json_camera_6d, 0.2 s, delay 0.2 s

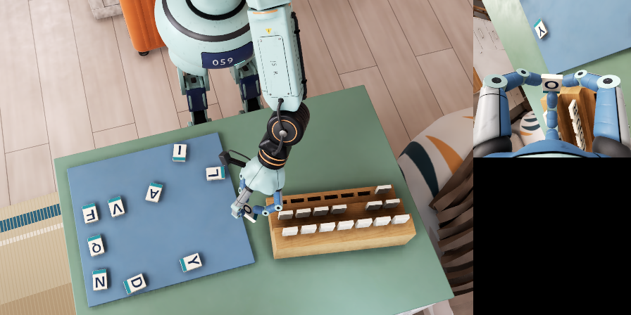R 24 117 1210, -31 74 60, 61 -33 72, 29, tips 0 -26 133, 21 14 133, -15 9 130. Base. Camera 1291, 0 -41 -91
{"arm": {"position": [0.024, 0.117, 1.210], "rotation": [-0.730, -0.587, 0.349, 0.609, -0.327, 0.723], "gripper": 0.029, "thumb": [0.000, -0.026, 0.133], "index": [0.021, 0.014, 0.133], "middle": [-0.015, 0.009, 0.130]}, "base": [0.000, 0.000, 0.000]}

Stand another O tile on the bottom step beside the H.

{"arm": {"position": [0.127, 0.090, 1.219], "rotation": [-0.965, -0.261, -0.010, 0.115, -0.460, 0.880], "gripper": 0.014, "thumb": [0.000, -0.020, 0.131], "index": [0.016, 0.007, 0.130], "middle": [-0.015, 0.009, 0.130]}, "base": [0.000, 0.000, 0.000]}
